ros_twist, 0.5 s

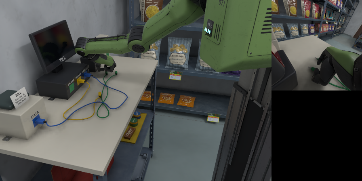R 350 -636 20, 0 -38 -93, -100 -2 0, 7, tips 18 32 105, 18 64 107, 6 44 73, -10 40 65. Base. Camera 429 509 539, -18 -85 -49, -98 21 0

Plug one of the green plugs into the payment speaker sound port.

twist: {linear: {x: 0.004, y: -0.004, z: -0.041}, angular: {x: 0.05, y: -0.02, z: 0.08}}
gripper: {position: 0.010}
thumb: {thumb_x: 0.000, thumb_y: 0.002, thumb_z: 0.000}
index: {index_x: 0.001, index_y: 0.001, index_z: 0.000}
middle: {middle_x: 0.000, middle_y: 0.001, middle_z: 0.001}
ring: {ring_x: 0.000, ring_y: 0.000, ring_z: 0.002}
cmd_vel: {linear: {x: 0.000, y: 0.000}, angular: {z: 0.000}}
